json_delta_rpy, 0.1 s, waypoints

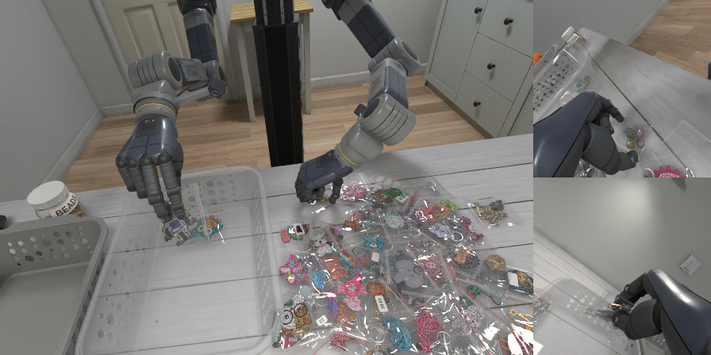R 803 -68 198, 49 12 -87, 84 20 50, 0, tips 15 39 123, 24 53 126, 6 54 124, -10 43 56, -22 41 51. L 599 140 16, 0 -1 -100, 4 100 -1, 32, tips 15 -15 124, 15 -80 125, 6 -44 75, -10 -40 66, -22 -39 59. Camera 1081 134 502, -74 -16 -65, -11 99 -11

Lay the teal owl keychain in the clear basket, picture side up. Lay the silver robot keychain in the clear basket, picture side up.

{"right": {"position": {"x": 23.4, "y": -2.6, "z": -1.3}, "rotation": {"roll": 0.0, "pitch": -0.1, "yaw": -0.3}, "grip": 0.01, "thumb": {"thumb_x": 0.9, "thumb_y": 8.2, "thumb_z": -2.8}, "index": {"index_x": -1.4, "index_y": -6.0, "index_z": -2.2}, "middle": {"middle_x": -0.2, "middle_y": -2.3, "middle_z": -1.1}, "ring": {"ring_x": -0.1, "ring_y": 0.2, "ring_z": -0.4}, "little": {"little_x": 0.4, "little_y": 0.0, "little_z": 0.0}}, "left": {"position": {"x": 2.7, "y": 0.7, "z": -0.9}, "rotation": {"roll": -0.4, "pitch": 0.0, "yaw": 8.1}, "grip": 0.34, "thumb": {"thumb_x": -0.1, "thumb_y": 1.0, "thumb_z": 0.2}, "index": {"index_x": 0.0, "index_y": -0.1, "index_z": 0.0}, "middle": {"middle_x": -0.5, "middle_y": 0.0, "middle_z": -0.1}, "ring": {"ring_x": -0.1, "ring_y": -0.4, "ring_z": -0.1}, "little": {"little_x": 0.3, "little_y": 0.8, "little_z": 0.1}}}
